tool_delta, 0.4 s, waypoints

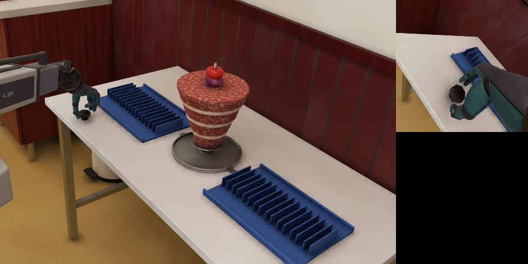R -351 853 1511, 0 100 0, 53 0 85, 58, tips 15 11 122, 24 84 123, 6 84 123, -9 31 79, -19 33 70. Base. Camera 886, 4 52 86, 100 -7 0

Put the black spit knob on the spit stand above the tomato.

R500500500500500500492t500505500i500496500m500495500r500500500l501500500 B500501500
